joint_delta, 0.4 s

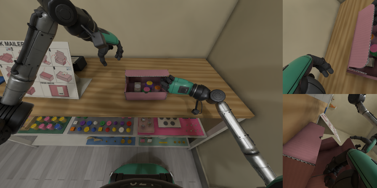R joints 7 34 -5 118 97 -42 -130, 520 -126 113, 92 33 -21, -30 94 17, 0, tips 16 45 121, 24 57 125, 6 56 123, -10 43 56, -22 41 51. L joints 67 37 -34 118 52 -97 6, 514 127 236, 24 19 -95, -75 66 -6, 51, tips 15 -14 124, 24 -80 125, 7 -80 125, -10 -40 66, -21 -39 59. Torso joints 241. Base. Head 0 41. Camera 138 -1 440, 66 0 -75, 0 -100 0

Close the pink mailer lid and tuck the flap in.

R503499498496501498500500t506517492i498489496m499489494r500500500l500500500 L673356339300538373812505t500503500i500498500m500498500r500500500l499500500 B500500500 E499500
